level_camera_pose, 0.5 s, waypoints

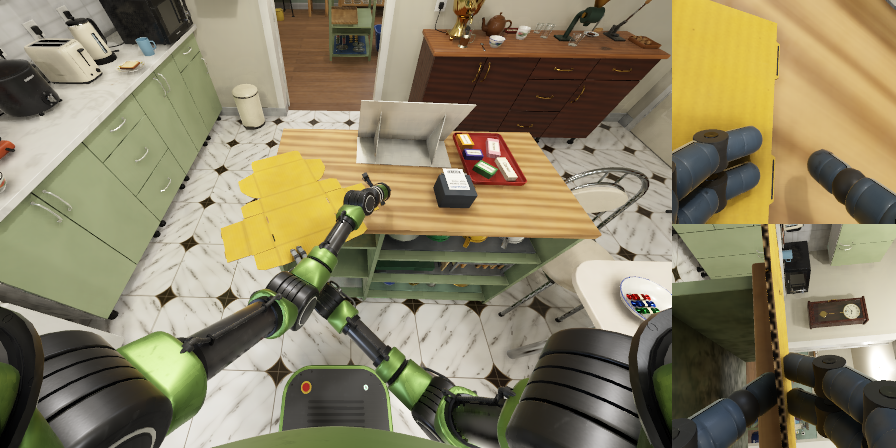R -135 742 410, -51 0 86, 0 -100 0, 0, tips 0 -8 144, 12 7 146, -12 7 146. L 150 714 638, 8 79 61, 88 -34 33, 26, tips 0 22 146, 12 -21 147, -12 -21 146. Base. Head 0 54. Camera 745, 0 81 58, 100 0 0
R466686353449500586500400500000t500500500i500500500m500500500 L538679410508579561588466533026t500500500i500500500m500500500 B500500500 E500500

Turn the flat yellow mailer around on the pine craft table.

R465685354449500586500400500000t500513493i500490495m500490496 L538675410508579561588466533041t500510500i500489500m500486500
